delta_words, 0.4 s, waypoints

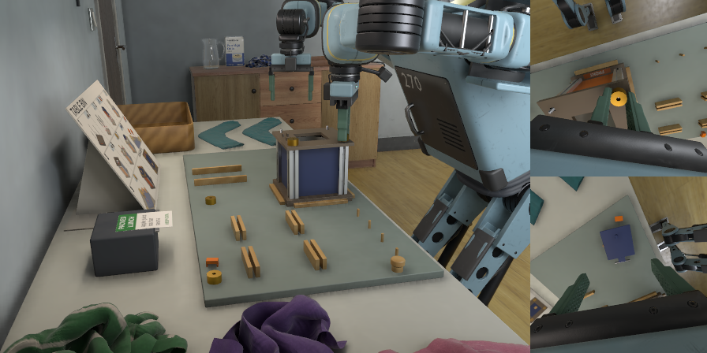R 71 252 1467, -1 100 -1, 99 0 -11, 98. L 171 277 1102, 0 100 0, -29 0 -96, 24. Base. Camera 449, -1 32 95, 100 2 0

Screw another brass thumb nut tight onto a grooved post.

R right 0 L left 1 down 1 near 1 cw 54 close 9 B500500500
